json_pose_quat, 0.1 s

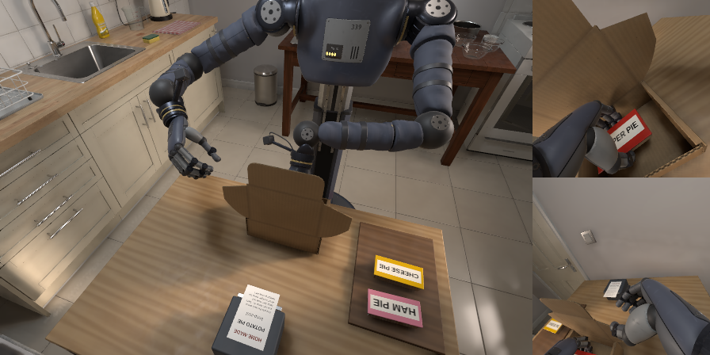R 571 -264 257, 7 82 -57, 100 -9 0, 26, tips 15 26 124, 21 68 125, 4 68 125, -12 69 122, -28 70 109. L 512 -83 66, 0 0 -100, -100 9 0, 47, tips 16 -15 125, 21 -77 125, 4 -76 125, -13 -75 121, -28 -79 109. Camera 1024 -12 680, -70 -18 -69, -24 97 -1
{"right": {"position": [0.571, -0.264, 0.257], "rotation": [0.311, -0.653, -0.600, -0.341], "gripper": 0.026, "thumb": [0.015, 0.026, 0.124], "index": [0.021, 0.068, 0.125], "middle": [0.004, 0.068, 0.125], "ring": [-0.012, 0.069, 0.122], "little": [-0.028, 0.070, 0.109]}, "left": {"position": [0.512, -0.083, 0.066], "rotation": [0.000, 0.676, -0.737, -0.002], "gripper": 0.047, "thumb": [0.016, -0.015, 0.125], "index": [0.021, -0.077, 0.125], "middle": [0.004, -0.076, 0.125], "ring": [-0.013, -0.075, 0.121], "little": [-0.028, -0.079, 0.109]}}

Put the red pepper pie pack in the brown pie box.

{"right": {"thumb": [0.015, 0.025, 0.124], "index": [0.021, 0.067, 0.125]}, "left": {"position": [0.513, -0.083, 0.035], "rotation": [0.000, 0.676, -0.737, 0.000], "gripper": 0.031, "thumb": [0.016, -0.027, 0.123], "index": [0.021, -0.071, 0.125], "middle": [0.004, -0.073, 0.124], "ring": [-0.012, -0.074, 0.122]}}
